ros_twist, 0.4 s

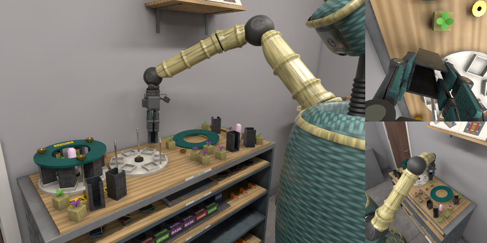R 830 -152 1006, 0 7 -100, -76 65 5, 43. Base. Camera 46 690 1362, 56 -78 -28, -81 -59 0

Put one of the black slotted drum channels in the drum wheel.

twist: {linear: {x: -0.064, y: 0.104, z: 0.020}, angular: {x: 0.20, y: -0.03, z: -1.07}}
gripper: {position: 0.038}
cmd_vel: {linear: {x: 0.000, y: 0.000}, angular: {z: 0.000}}
